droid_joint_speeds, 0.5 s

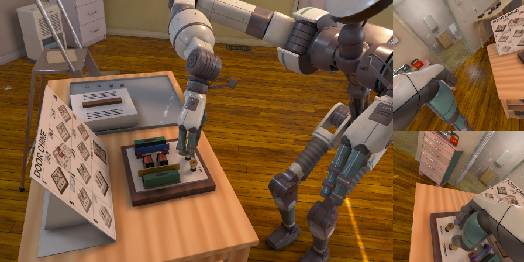R joints 149 58 -118 127 69 -51 49, 657 -153 106, -1 -2 -100, 88 47 -2, 27, tips 21 34 153, 33 82 155, 9 82 155. L joints 129 70 -66 129 76 -93 61, 617 291 295, 0 0 -100, -100 -9 0, 119, tips 22 14 152, 30 -130 154, 6 -130 154. Torso joints 317. Base. Camera 1180 470 732, -54 -62 -57, -78 63 5

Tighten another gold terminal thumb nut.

[-0.30, 0.02, 0.32, -0.32, 1.08, 0.10, -1.99, 0.78, 0.000, 0.000, 0.000, 0.000, 0.000, 0.000, 0.000, 0.000, 0.000, 0.00, 0.00, 0.00, 0.00, 0.00, 0.00, 0.00, 0.00, 0.000, 0.000, 0.000, 0.000, 0.000, 0.000, 0.000, 0.000, 0.000, -0.001, 0.000, 0.000, 0.000]
